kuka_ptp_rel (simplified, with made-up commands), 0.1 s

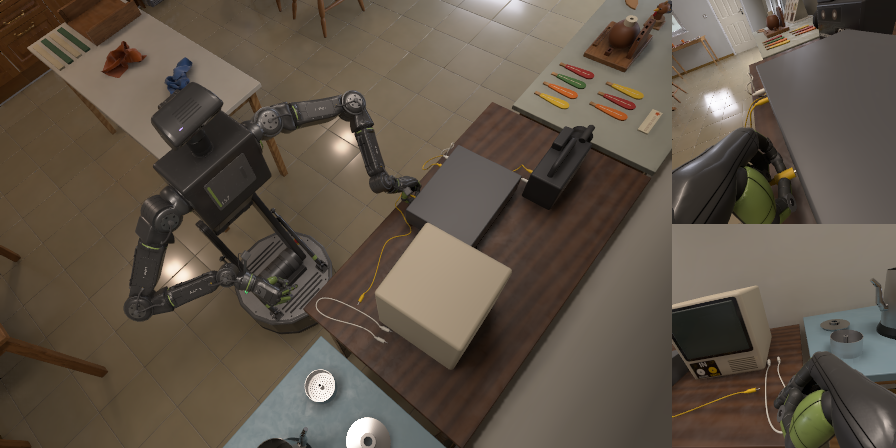R joints 10 52 -48 134 -5 -44 109, 393 -83 151, 27 72 -64, 96 -24 13, 0, tips 21 44 80, 17 48 124, 6 44 75, -10 41 66, -22 39 60. L joints 48 67 -80 95 29 -77 147, 448 494 29, 32 2 -95, 8 -100 1, 0, tips 18 -37 105, 19 -57 108, 7 -45 63, -10 -43 56, -22 -42 50. Torso joints 466. Base. Camera 985 -235 1501, -42 27 -87, 72 68 -14

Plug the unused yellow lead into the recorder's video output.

L: PTP_REL {A1 0.19, A2 -0.52, A3 0.21, A4 -0.66, A5 0.05, A6 -0.25, A7 0.03}
